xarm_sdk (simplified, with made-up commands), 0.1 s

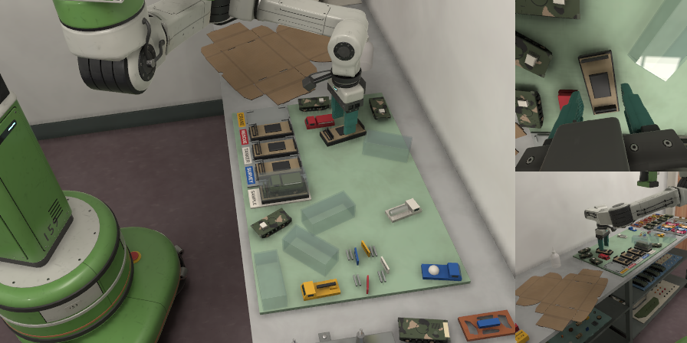R 701 309 57, 0 1 -100, 55 -83 -1, 55. Base. Camera 802 -723 935, -22 67 -71, 97 24 -8
arm.set_servo_cartesian([701.1, 309.2, 56.9, -179.7, -0.1, 33.6])
arm.set_gripper_position(501)
base.move(0.0, 0.0, 0.0)

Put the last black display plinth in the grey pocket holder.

arm.set_servo_cartesian([700.3, 309.0, 52.6, -179.7, 0.0, 33.6])
base.move(-0.1, 0.0, 0.0)
